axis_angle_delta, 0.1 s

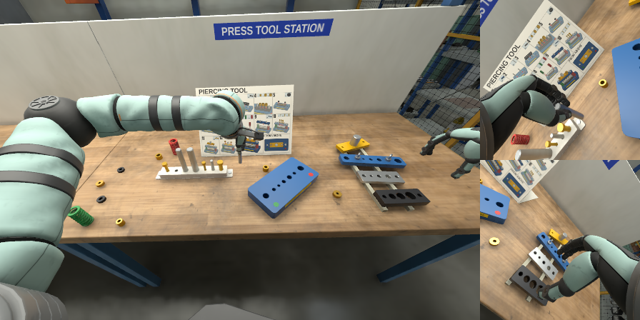R 541 -370 222, 0 0 -100, 97 26 0, 65, tips 13 0 104, 20 78 106, 5 78 105. L 546 132 173, 0 0 -100, -100 -8 0, 4, tips 13 -31 104, 20 -47 105, 5 -48 105. Base. Camera 143 20 516, 70 20 -68, 24 -97 -3

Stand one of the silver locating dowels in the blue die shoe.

right position: 0.0 0.0 0.0; rotation: 0.28 -0.94 0.20 0.1; thumb: 0.0 0.0 0.0; index: 0.0 0.0 0.0; middle: 0.0 0.0 0.0
left position: -1.1 -5.0 -1.2; rotation: -0.40 -0.05 -0.92 1.1; gripper: 0.0; thumb: 0.0 -0.9 -0.3; index: -0.1 0.3 -0.1; middle: 0.0 0.6 -0.3
